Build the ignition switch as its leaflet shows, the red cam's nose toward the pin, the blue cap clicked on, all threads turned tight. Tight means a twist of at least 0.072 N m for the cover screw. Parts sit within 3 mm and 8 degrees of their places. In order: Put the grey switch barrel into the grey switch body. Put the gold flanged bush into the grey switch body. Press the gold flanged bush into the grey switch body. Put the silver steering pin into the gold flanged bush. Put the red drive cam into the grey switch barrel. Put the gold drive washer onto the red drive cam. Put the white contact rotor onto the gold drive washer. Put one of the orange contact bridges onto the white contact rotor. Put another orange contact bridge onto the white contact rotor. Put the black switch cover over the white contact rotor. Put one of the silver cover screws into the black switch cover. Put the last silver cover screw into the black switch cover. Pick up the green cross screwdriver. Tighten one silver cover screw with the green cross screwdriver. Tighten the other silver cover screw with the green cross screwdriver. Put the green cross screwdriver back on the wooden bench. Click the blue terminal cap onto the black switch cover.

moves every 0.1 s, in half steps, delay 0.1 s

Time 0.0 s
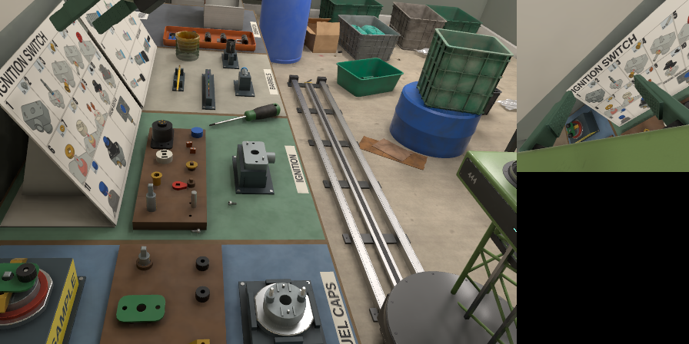C536 R438563418423563495520533592104e588467434

hold
B500498501
B500494504
B500488507
B500481511
B500475515
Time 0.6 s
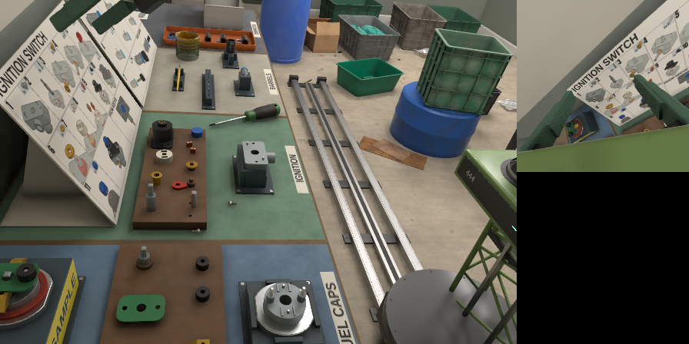C536 R438563417423563494519533593104e588467436

B499469518
B498464521
B498458525
B498453528
B496448530
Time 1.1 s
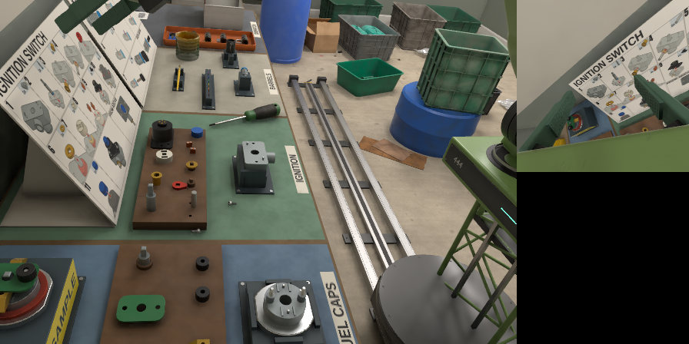C536 R440563416423563488513533594104e587467445

B493444532
B492440535
B491437537
B488434538
B485432540
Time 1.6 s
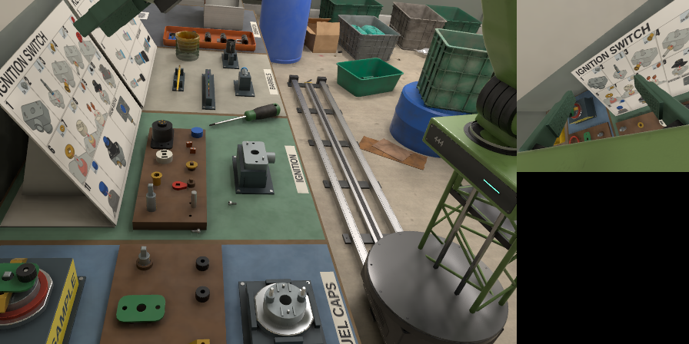C536 R446563415426563478499533595104e588467463

B483431541
B481430541
B478430541
B476431541
B475433541
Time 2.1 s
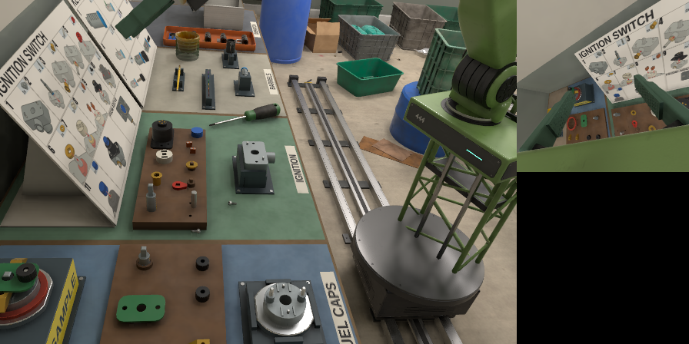C536 R458563418430563466485533593104e591467486

B473435540
B471438539
B471441537
B471445536
B471450534
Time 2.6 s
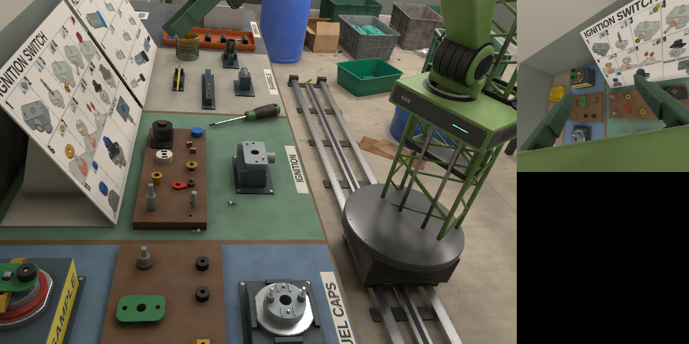C536 R475563422436563457471533590104e596467509

B472454532
B474458529
B475463526
B477468523
B481473520
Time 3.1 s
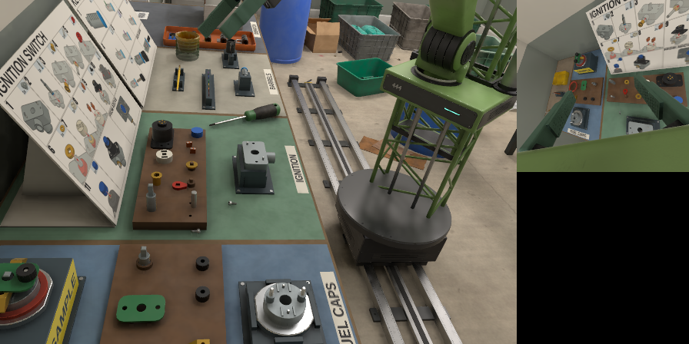C536 R492563427441563450461533586104e601467528

B483478516
B486483512
B490488509
B495493506
hold
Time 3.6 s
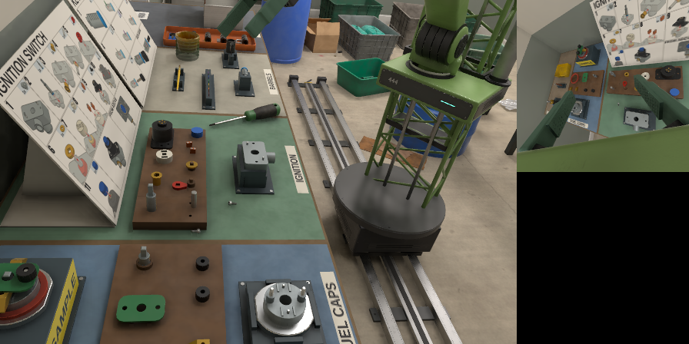C536 R500563430444563447457533584104e605467537

hold
hold
hold
R499502499
R494510492503502500500
R487522482506504500460
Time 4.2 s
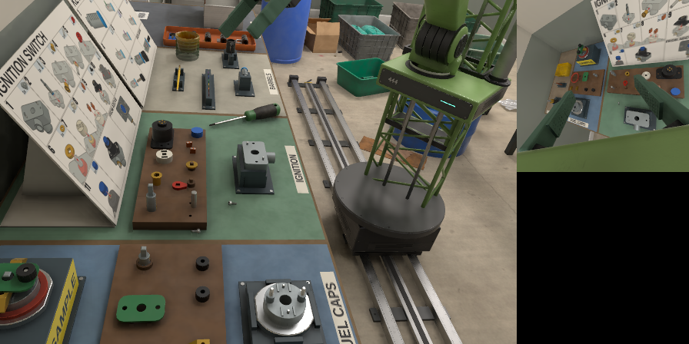C536 R500563429444563447457533584104e605467537

R475542468510506498460
R465558459513510498460
R456574451517514499460
R456578448517516502460
R457584449517516505460
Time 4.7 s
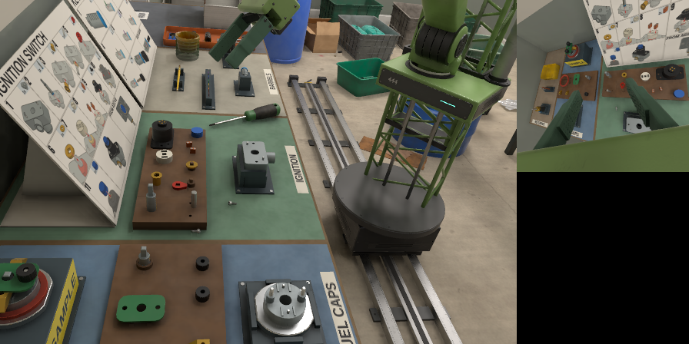C536 R493575420441569458464524590068e597478524

R457586452516516507470
R456586453514518508500
R459588453512518511500
R462588453512516514500
R460586458510516515500
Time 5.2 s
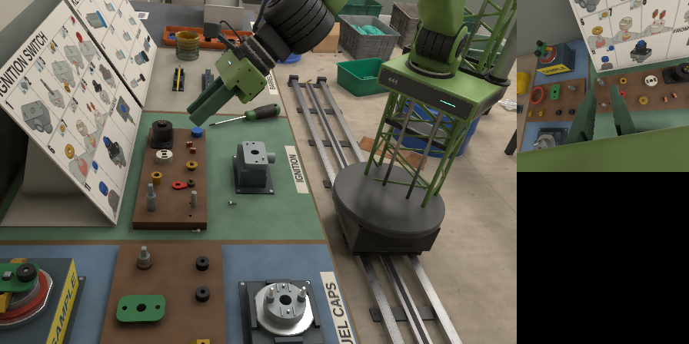C536 R481599407432570478477509597024e587502503

R462580462508516515500
R468570467505512515500
R472554477503508511500
R477538487502506507500
R486520495
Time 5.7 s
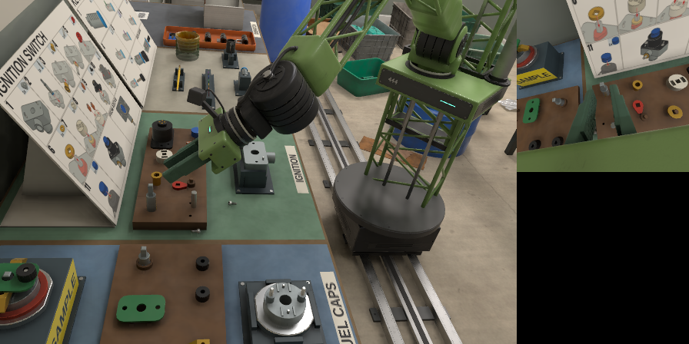C536 R472619398423563491489500599024e581527487

R493510499
R497502500
hold
hold
hold
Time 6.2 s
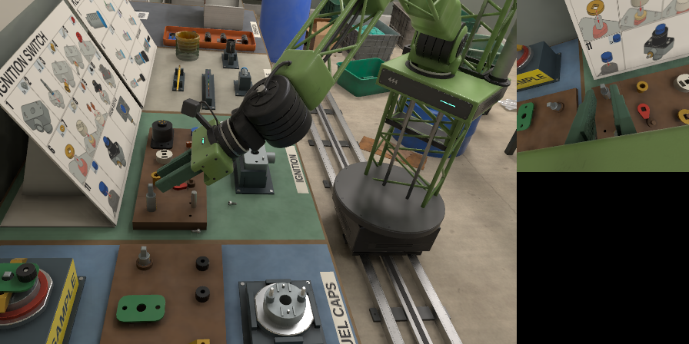C536 R469622397422562492490500600024e580531485

hold
R493506499
R486512498
R477520498
R474518498
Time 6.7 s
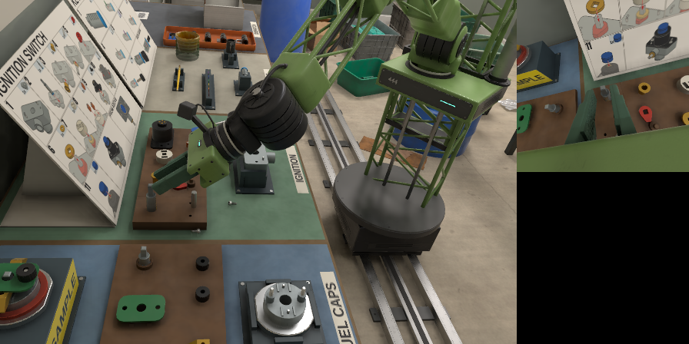C536 R468623397422562492490500600024e579532485

R477516498
R486512498
hold
hold
R500498500499500499476
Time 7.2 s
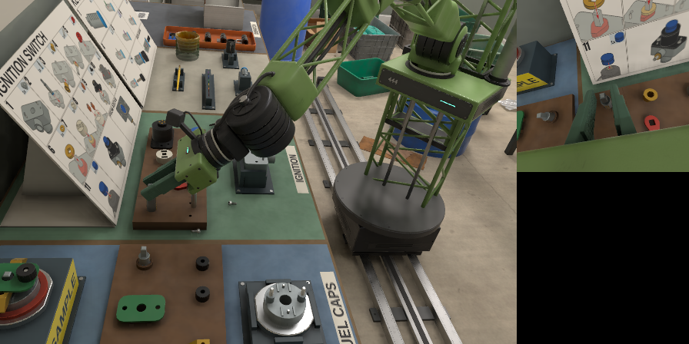C536 R463627396422562492490500600024e576537484

hold
hold
R501500499
hold
hold
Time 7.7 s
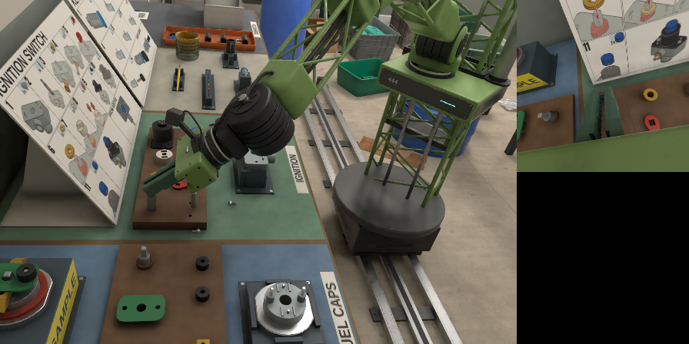C536 R463627396422562492490500600007e576537484

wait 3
R500492500
R500482500
R500468500
R503458503
R515454511
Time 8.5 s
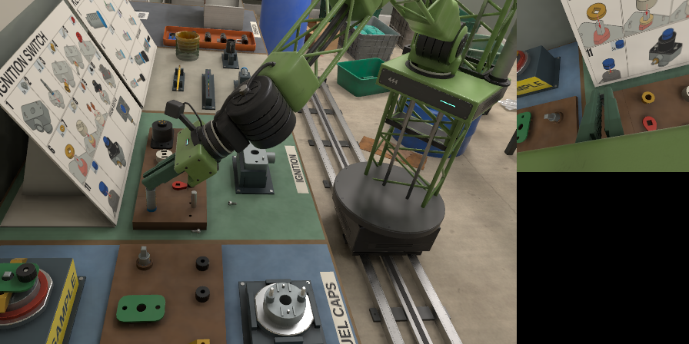C536 R463622396422562492490500600007e576535485

R526456522501500501500
R544466538503502500500
R561478554
R574484564503502500500
R580488569
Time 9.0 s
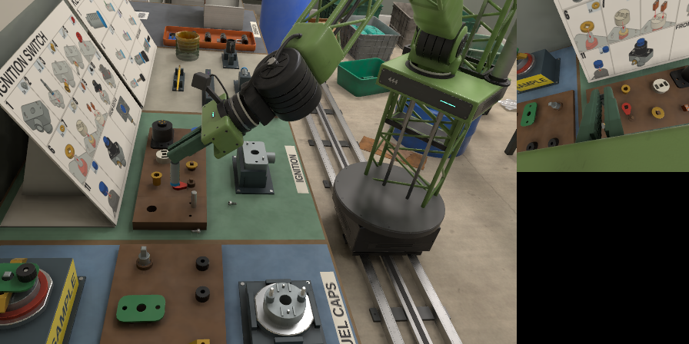C536 R473613404422562493491500600007e583520491

R582492571
R583490572
R585492571
R582494568500500500500
R573496562499500499500
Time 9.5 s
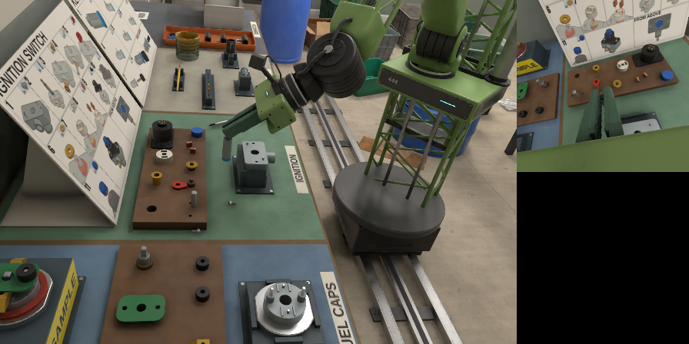C536 R497610425421561493491499600007e596498501

R561500552499500499500
R541506535
R525512520
R510512510
R503506503500498500500
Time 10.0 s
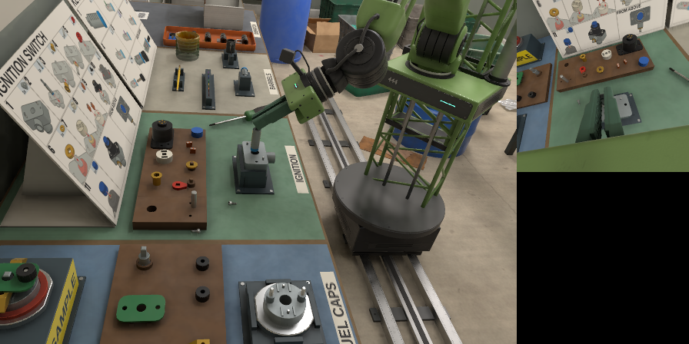C536 R509611435421561492490500600007e603489506

R500504500
hold
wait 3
R500502500
R500504500500500497500
R500514500
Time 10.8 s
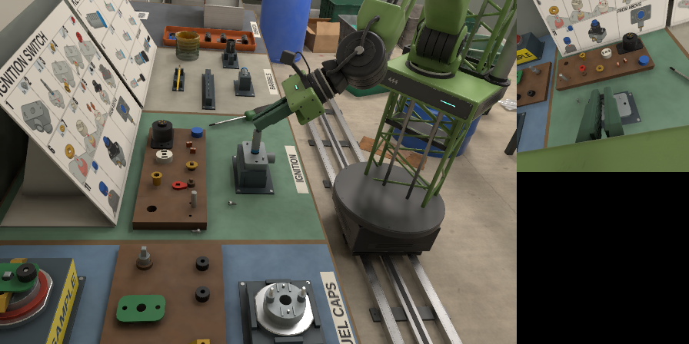C536 R509612435421561492489500599007e603489506

R500524500
R499540499
R500548500
R500546500
R501536499
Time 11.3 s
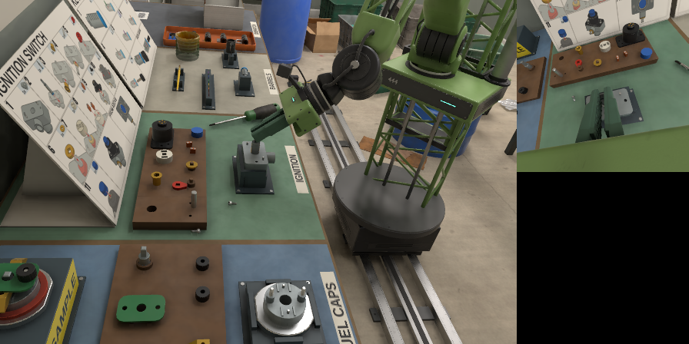C536 R509620435422562492489500599007e600493503

R500524500
R500514500
hold
hold
R500502500500502500513
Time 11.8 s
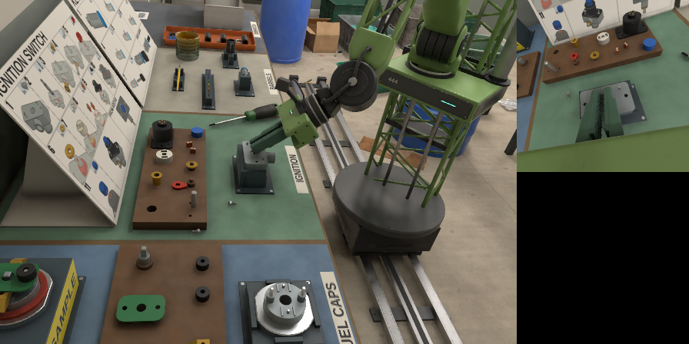C536 R509626435422562492489500599007e599496501

hold
hold
hold
hold
hold
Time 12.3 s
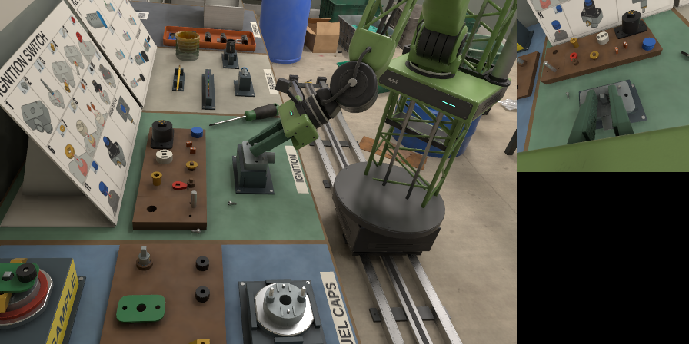C536 R509626435422562492490500600020e599497500

R506494500
R513486501
R521476501
R524470501
R511472497
R490478490501500499513
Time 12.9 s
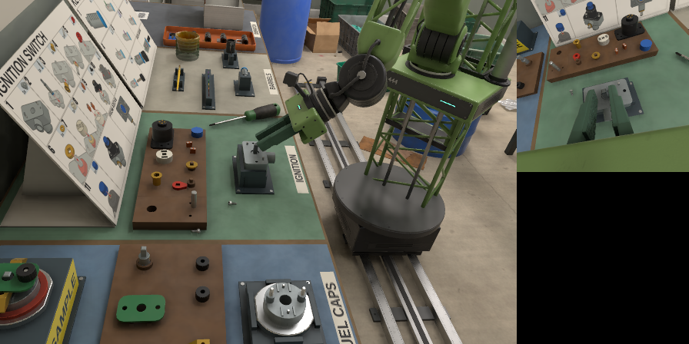C536 R513622435422562492490500600020e602493502

R458492477
R429502467
R409512459
R404516457
R399518456
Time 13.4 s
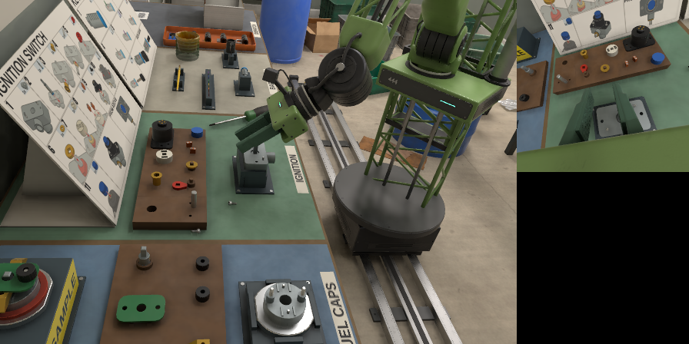C536 R503619430423563493490499600033e596498500

R399520458
R408520461499498504500
R420520466
R440520474
R458518486
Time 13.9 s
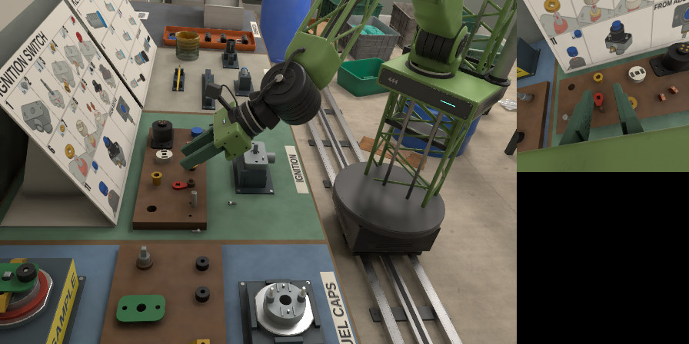C536 R475625418422562493490499600033e581516495

R477512492
R490508496
R497504497
hold
hold
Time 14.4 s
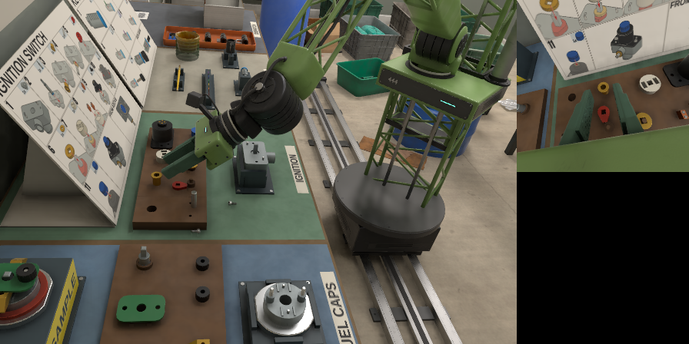C536 R469628416422562492490500599033e577521493

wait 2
R493504499
R486510498
R477518498499500499500
R474520498
R477516498
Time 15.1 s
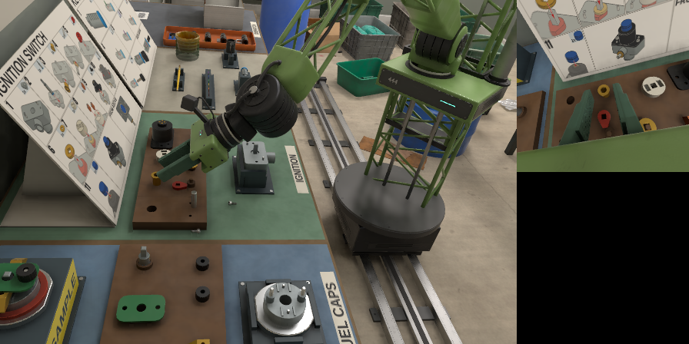C536 R466630415422562492490500599033e575524493

R486512498
R494504500
hold
hold
hold
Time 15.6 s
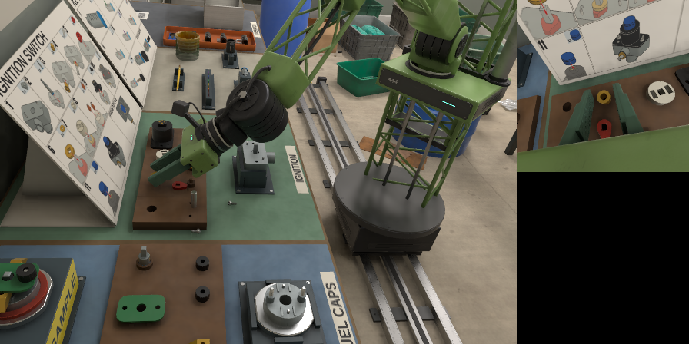C536 R463633415422562492490500599033e573527493

R499500501500500500467
hold
hold
hold
hold
hold
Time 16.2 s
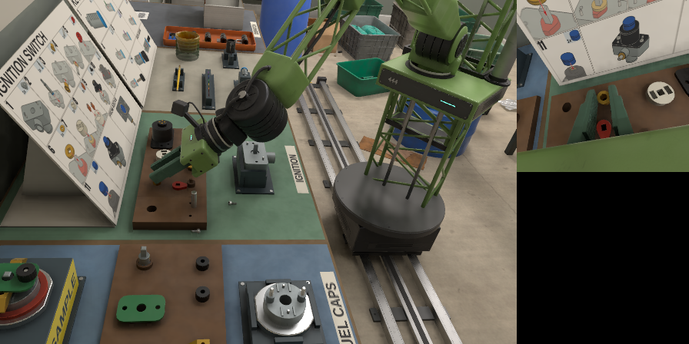C536 R463633415422562492490500599020e573527493

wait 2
R501492499499500501500
R503482500497502500500
R511468502489508498500
R521460506477518495500
R537456513464528494500
